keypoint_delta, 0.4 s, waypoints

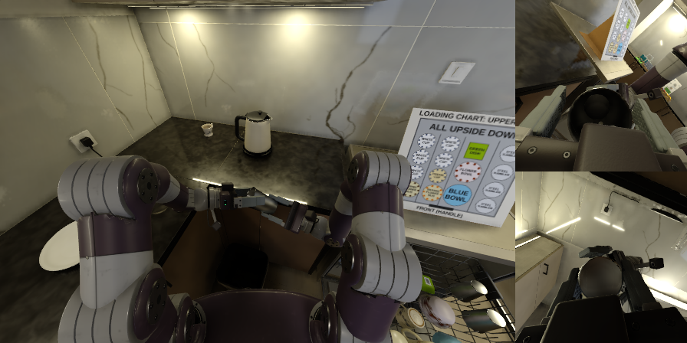R 38 494 354, -91 -8 41, -39 52 -76, 56. L -5 453 366, 96 18 23, 29 -53 -79, 94. Base. Head 0 43. Camera 1466, 0 68 73, 100 0 0

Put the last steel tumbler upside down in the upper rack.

R569511492499526503514533528 L456492490 B500500500
